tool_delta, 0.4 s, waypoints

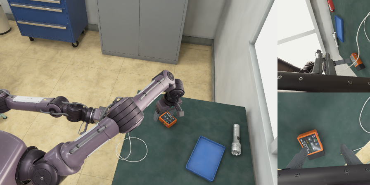R 134 930 699, -14 99 7, -88 -9 -46, 82. L -52 822 578, 98 13 -16, -6 92 38, 6. Camera 1011, 1 74 67, 100 -1 0

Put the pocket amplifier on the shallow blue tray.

R480470527505491475504 L500500500500500500494
